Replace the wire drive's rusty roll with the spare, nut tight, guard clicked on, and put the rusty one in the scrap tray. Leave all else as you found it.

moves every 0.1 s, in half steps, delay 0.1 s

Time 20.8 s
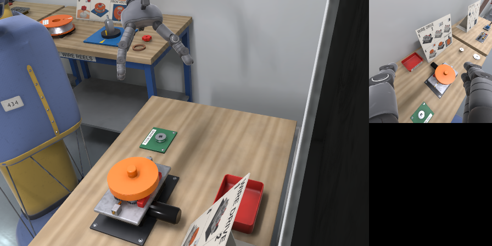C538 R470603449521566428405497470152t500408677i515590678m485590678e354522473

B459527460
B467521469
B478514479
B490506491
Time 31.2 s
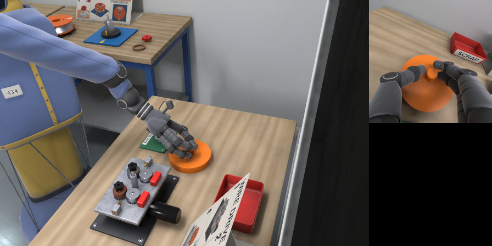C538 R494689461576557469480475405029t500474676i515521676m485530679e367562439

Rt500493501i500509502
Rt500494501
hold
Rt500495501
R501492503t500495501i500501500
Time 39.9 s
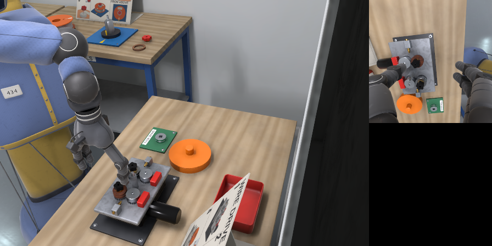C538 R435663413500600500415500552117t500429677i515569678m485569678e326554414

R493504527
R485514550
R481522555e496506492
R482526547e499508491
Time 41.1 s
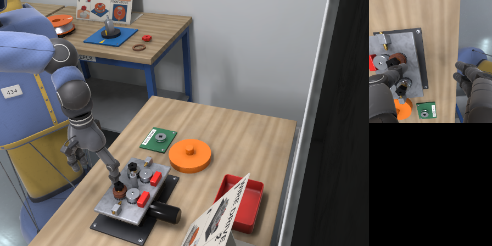C538 R425672419500600500414500551113t500434677i515569678m485569678e319557408

R509498469t500492499
R520498477t500490499
R531498490t500489499
R537496502t500488498
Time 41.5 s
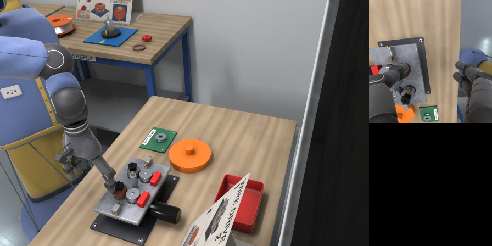C538 R427673413500600500415500553113t500433677i515569678m485569678e321558408

R534496518t500490498
R531496526
R526490515t500500499
R520482503t500503501
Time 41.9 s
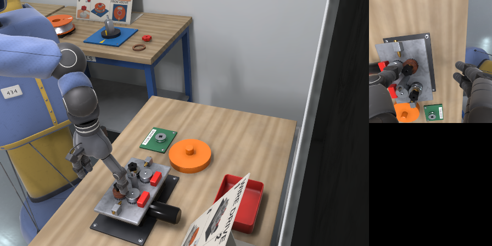C538 R434672415499600500415500553125t500422675i515569678m485569678e327558411

R506472515t500505501
R490470537t500505501e494482513
R479484548t500504501
R477502547
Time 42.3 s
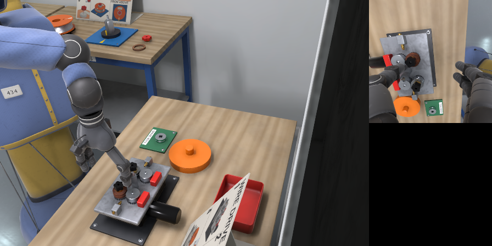C538 R434667419500600499415500552120t500427676i515569678m485569678e325555413

R481522530
R487528508
R487518494
R482504483
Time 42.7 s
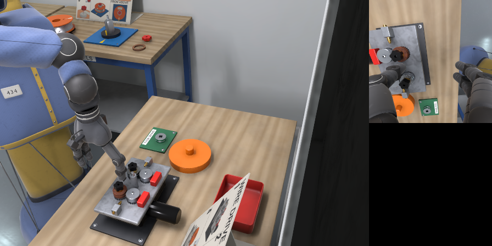C538 R430672424500600500415500552118t500429677i515569678m485569678e324557410

R477496480
R477496475
R484498467
R495498465t500495499e495502496
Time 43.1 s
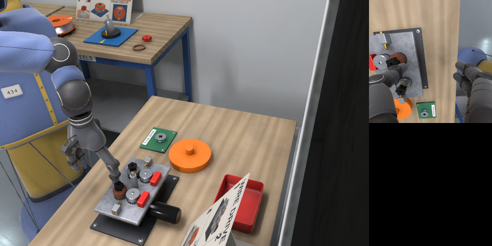C538 R425672420500600500414500551113t500434677i515569678m485569678e319557408

R511498468t500492499e508502501
R521498476t500491498e520504505
R529498489t500488498
R535498503t500488498
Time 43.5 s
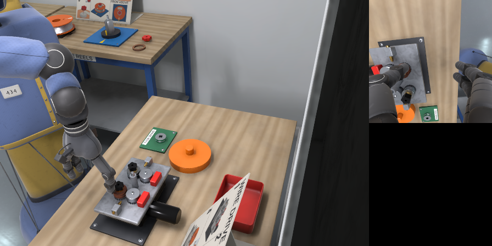C538 R427673412500600500415500553113t500433677i515569678m485569678e321557409

R534496518
R531494526
R526488515
R522482503t500502501
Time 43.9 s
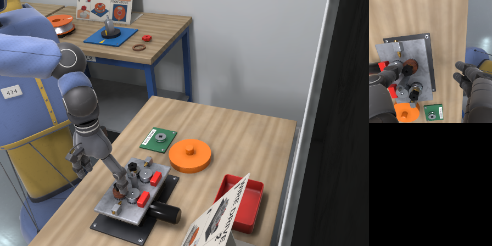C538 R434672415499600500415500553124t500422675i515569678m485569678e327558411

R506474515t500505501
R490472537t500506501
R479482548
R478502545
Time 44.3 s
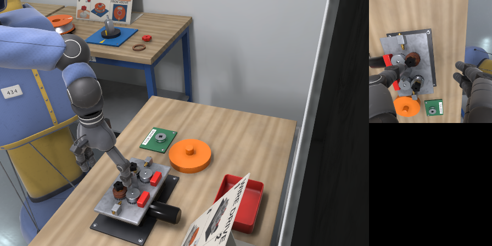C538 R434667419500600499415500552119t500428676i515569678m485569678e325555413

R481522530
R486530510
R486518493e493508489
R482504483
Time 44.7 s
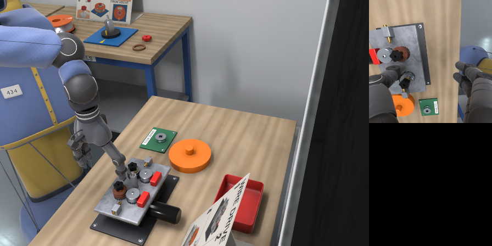C538 R430672424500600500415500552118t500429676i515569678m485569678e324557410

R479496480
R477496475
R483498464
R495498465t500495500
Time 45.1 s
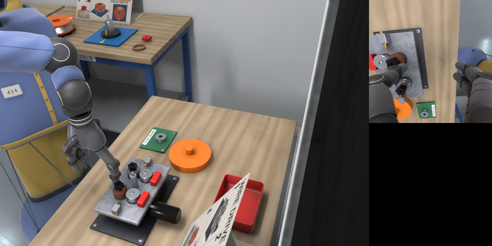C538 R425672419500600500414500551112t500434677i515569678m485569678e319557408

R510498470t500492499
R520498477t500491499
R529498489t500489498
R535498502t500488498
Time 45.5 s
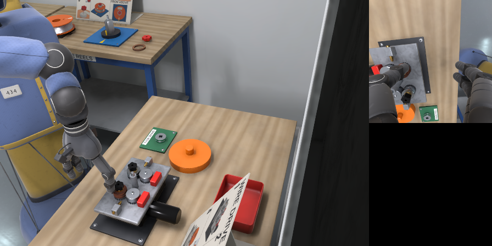C538 R427672413500600500415500553112t500434678i515569678m485569678e321558408

R535498516t500489498
R531496526
R526488515
R520482503t500502500
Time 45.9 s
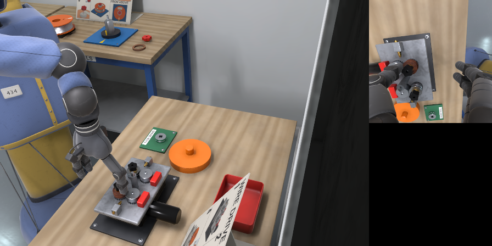C538 R434672415499600500415500553125t500422675i515569678m485569678e327558411

R506474515t500505501e506488515
R490472537t500506501
R481482549t500505501
R478502545
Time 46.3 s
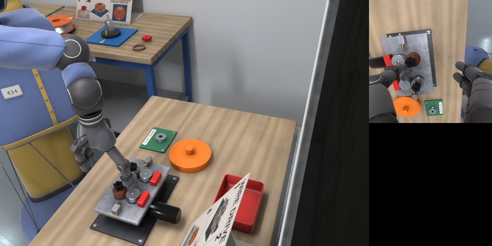C538 R434667419500600499415500552120t500427676i515569678m485569678e325555413

R481522530
R487530513
R494518504
hold
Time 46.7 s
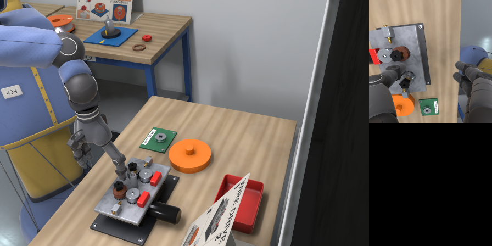C538 R430672424500600500415500552118t500429676i515569678m485569678e324557410

hold
hold
hold
R492498491
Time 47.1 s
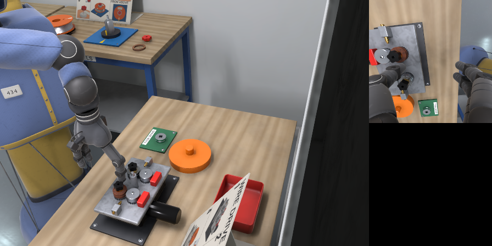C538 R430672424500600500415500552118t500429676i515569678m485569678e324557410

R483498482
R478498478
R477498475e482500492
R484498467e487500494
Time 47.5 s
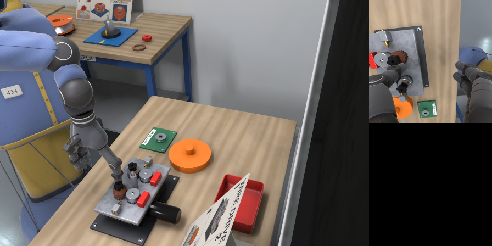C538 R427672421500600500414500551114t500433677i515569678m485569678e320557409

R495498465t500494500e496504494
R509500469t500492499
R521500476t500490499
R531498490t500488498
